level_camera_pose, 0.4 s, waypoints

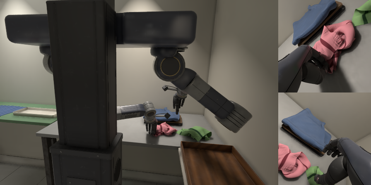R 242 306 947, 1 99 13, 8 -13 99, 64, tips 15 7 125, 21 86 125, 4 86 125, -13 87 122, -28 89 109. L 100 464 919, 1 100 4, -23 4 -97, 0, tips 16 -51 117, 20 -57 123, 4 -58 122, -13 -61 121, -28 -63 110. Base. Camera 1259, 0 21 98, 100 -2 0
R560577487501599513508487599064t500500500i500500500m500500500r500500500l500500500 L525616480501600504477504403000t500500500i500500500m500500500r500500500l500500500 B500500500

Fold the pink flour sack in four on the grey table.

Rl500501500 Lt502486493i499515495m501506500r500505500l501506500
